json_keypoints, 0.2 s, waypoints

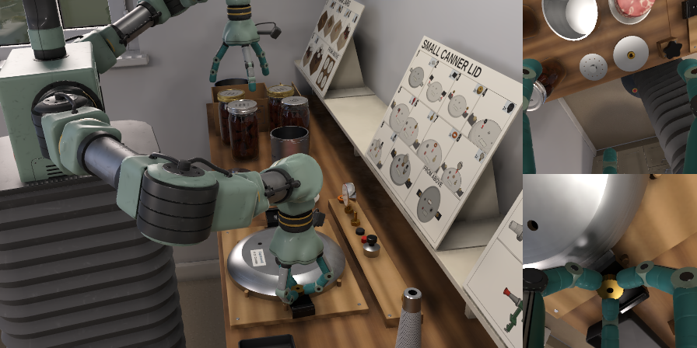R 398 -393 33, 0 0 -100, 21 -98 0, 18, tips 0 -17 131, 16 7 132, -14 9 131. L 459 161 299, 0 0 -100, 0 -100 0, 142, tips 0 82 147, 71 -41 147, -71 -41 147. Base. Camera 129 -1177 673, 24 87 -43, 96 -29 -5
{"right": {"points": [398.1, -392.5, 152.8, 394.2, -374.0, 32.7, 402.0, -411.3, 32.8], "thumb": [0.0, -17.1, 131.5], "index": [15.6, 7.1, 131.7], "middle": [-14.3, 9.0, 131.4]}, "left": {"points": [459.5, 160.4, 418.7, 459.3, 79.5, 298.5, 459.2, 241.6, 298.8], "thumb": [0.0, 82.0, 146.6], "index": [71.1, -41.0, 146.5], "middle": [-71.1, -41.0, 146.5]}, "base": [0.0, 0.0, 0.000]}

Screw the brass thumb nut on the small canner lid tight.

{"right": {"points": [398.4, -393.1, 153.2, 403.1, -382.6, 33.2, 393.3, -403.5, 33.2], "thumb": [0.0, -9.0, 126.5], "index": [2.6, 3.1, 123.7], "middle": [-3.9, 2.0, 123.7]}, "left": {"points": [459.6, 160.0, 418.7, 459.4, 79.1, 298.6, 459.3, 241.2, 298.8]}, "base": [0.0, -0.2, 0.000]}
